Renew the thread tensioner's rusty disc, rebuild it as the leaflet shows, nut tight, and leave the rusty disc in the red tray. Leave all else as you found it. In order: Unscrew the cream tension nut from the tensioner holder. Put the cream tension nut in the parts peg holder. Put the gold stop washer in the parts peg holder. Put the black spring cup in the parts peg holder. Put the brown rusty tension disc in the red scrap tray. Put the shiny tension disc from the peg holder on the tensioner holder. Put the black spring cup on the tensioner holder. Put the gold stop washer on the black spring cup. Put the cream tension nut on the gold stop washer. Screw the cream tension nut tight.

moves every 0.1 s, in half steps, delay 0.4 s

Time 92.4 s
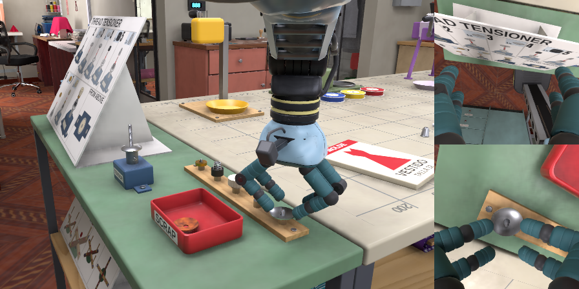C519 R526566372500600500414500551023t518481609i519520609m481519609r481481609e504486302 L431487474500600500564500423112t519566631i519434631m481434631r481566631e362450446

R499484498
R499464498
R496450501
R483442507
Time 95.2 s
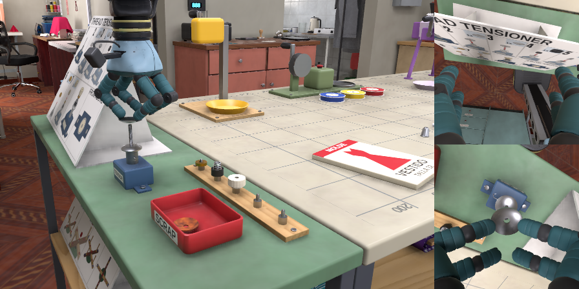C519 R469544410500600500414500551021t518482609i519519609m481514606r481486607e490474338 L431487474500600500563500423112t519566631i519434631m481434631r481566631e362450446

R501510496
hold
hold
hold
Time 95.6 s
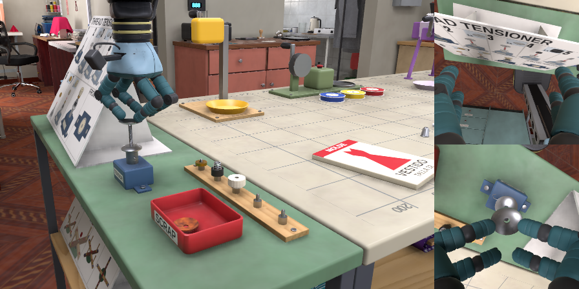C519 R469545410500600500414500551021t518482609i519519609m481514606r481486607e491475338 L431487474500600500564500423112t519566631i519434631m481434631r481566631e362450446

R499500498
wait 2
R499508498e497498503
R499518496
R499530496
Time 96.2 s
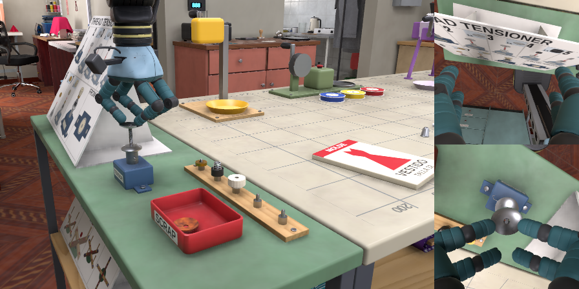C519 R469546410500600500414500551021t518482609i519519609m481514606r481486607e491475338 L431487474500600500563500423112t519566631i519434631m481434631r481566631e362450446

R499538496
R501536497
R501528497
R499516498
hold
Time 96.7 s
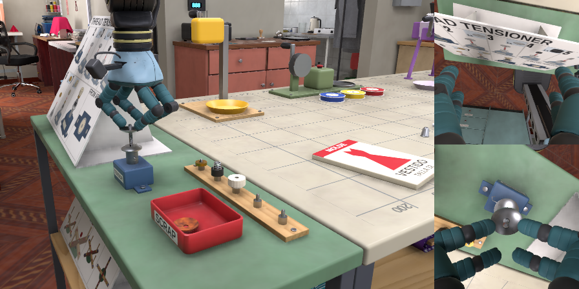C519 R469549410500600500414500551021t518481609i519519609m481514606r481486607e490476338 L431487474500600500564500423112t519566631i519434631m481434631r481566631e362450446

hold
hold
hold
hold
